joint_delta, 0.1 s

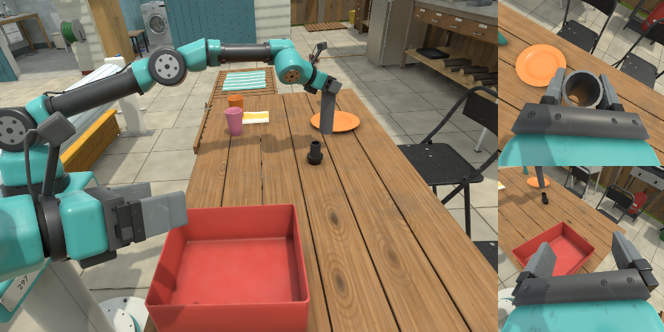R joints 16 15 107 82 41 35, 598 -297 377, 74 61 -29, 67 -66 33, 94. L joints 12 67 25 133 -26 31, 981 428 248, 80 35 -48, 39 -92 -1, 50. Camera 737 -574 610, -6 83 -56, 100 1 -8

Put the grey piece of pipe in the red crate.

L492479532473502530490
